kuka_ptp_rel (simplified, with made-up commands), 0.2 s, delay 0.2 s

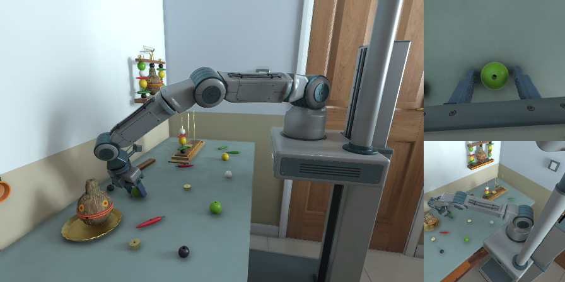R joints -34 82 -23 48 4 69 -50, 650 201 21, -11 -41 -90, -97 25 0, 56. Torso joints 592. Base. Camera 229 862 434, 20 -94 -28, -98 -21 1

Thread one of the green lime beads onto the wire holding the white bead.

PTP_REL {A1 0.00, A2 -0.08, A3 -0.02, A4 0.24, A5 -0.01, A6 -0.15, A7 0.00}
GRIP(29.7)
